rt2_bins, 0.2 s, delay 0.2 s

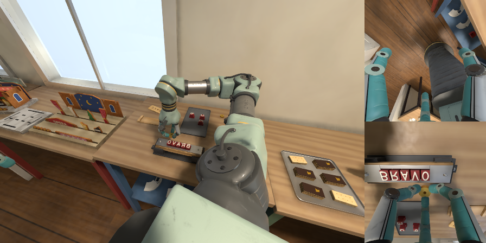R 326 -464 95, 0 0 -100, 95 -30 0, 20, tips 0 -19 146, 15 8 146, -15 9 146. L 452 29 318, 0 0 -100, 0 -100 0, 142, tips 0 82 147, 71 -41 147, -71 -41 147. Base. Head -62 39. Camera 65 -79 554, 36 -68 -64, -89 -47 0

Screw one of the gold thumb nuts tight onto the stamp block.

0 133 132 125 129 127 132 247 128 128 128 129 129 128 127 128 129 128 128 128 128 128 128 0 128 128 128 128 128 128 128 128 128 128 128 128 128 128
